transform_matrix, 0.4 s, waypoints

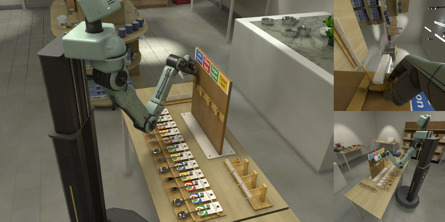R 380 587 336, 67 36 -64, -37 92 13, 9, tips 15 38 148, 21 77 150, 9 54 76, -13 52 67. Base. Camera 495 -1131 1201, -13 82 -55, 98 17 2
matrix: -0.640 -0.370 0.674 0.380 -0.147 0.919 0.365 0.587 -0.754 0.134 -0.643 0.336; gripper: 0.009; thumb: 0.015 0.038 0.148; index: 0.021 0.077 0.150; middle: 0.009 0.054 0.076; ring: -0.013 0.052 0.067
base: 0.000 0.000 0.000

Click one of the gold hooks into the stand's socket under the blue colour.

matrix: -0.639 -0.370 0.674 0.380 -0.147 0.919 0.365 0.587 -0.755 0.134 -0.642 0.337; gripper: 0.000; thumb: 0.015 0.040 0.147; index: 0.021 0.074 0.149; ring: -0.013 0.051 0.068
